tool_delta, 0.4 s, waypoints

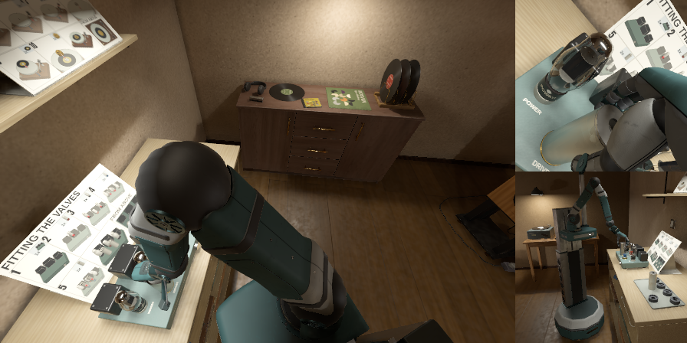R -317 727 190, 0 100 8, -99 -1 12, 57, tips 15 11 124, 21 83 126, 4 83 126. Base. Camera 1704, 0 75 66, 100 0 0

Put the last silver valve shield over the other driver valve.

R486502441500500502501t500499500i500501500m500501500 B500500500
